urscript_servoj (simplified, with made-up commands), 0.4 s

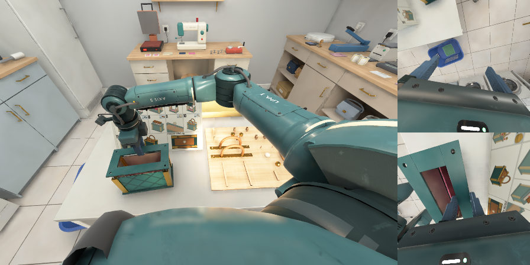R joints 84 13 -93 80 -95 85 -2, 487 -11 161, 0 -1 -100, 94 -34 0, 29. L joints 131 55 -113 79 -69 105 -120, 475 377 426, 0 0 -100, -61 79 0, 110. Torso joints 471. Base. Head -29 46. Camera 100 -39 580, 61 -34 -72, -49 -87 0
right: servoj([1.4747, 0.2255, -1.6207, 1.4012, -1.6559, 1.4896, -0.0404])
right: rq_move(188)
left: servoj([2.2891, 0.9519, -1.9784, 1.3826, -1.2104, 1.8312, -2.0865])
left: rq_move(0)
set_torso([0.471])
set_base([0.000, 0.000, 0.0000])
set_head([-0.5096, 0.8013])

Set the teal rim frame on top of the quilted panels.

right: servoj([1.4607, 0.2173, -1.6249, 1.3854, -1.6584, 1.4786, -0.0559])
right: rq_move(254)
set_head([-0.5078, 0.8010])
